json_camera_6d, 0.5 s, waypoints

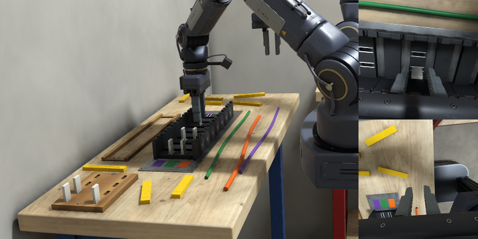R 288 -212 1721, 9 96 25, 95 0 -32, 20. L 56 -11 1552, 8 97 25, -30 26 -92, 34. Base. Camera 421, -8 -96 -25
{"right": {"position": [0.288, -0.212, 1.721], "rotation": [0.310, -0.267, 0.913, 0.947, -0.003, -0.322], "gripper": 0.020}, "left": {"position": [0.056, -0.011, 1.552], "rotation": [0.950, -0.003, -0.313, -0.302, 0.259, -0.918], "gripper": 0.034}, "base": [0.000, 0.000, 0.000]}

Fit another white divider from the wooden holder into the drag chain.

{"right": {"position": [0.288, -0.212, 1.721], "rotation": [0.310, -0.268, 0.912, 0.947, -0.002, -0.322], "gripper": 0.020}, "left": {"position": [0.034, -0.040, 1.512], "rotation": [0.950, -0.003, -0.313, -0.302, 0.258, -0.918], "gripper": 0.034}, "base": [0.000, 0.000, 0.000]}
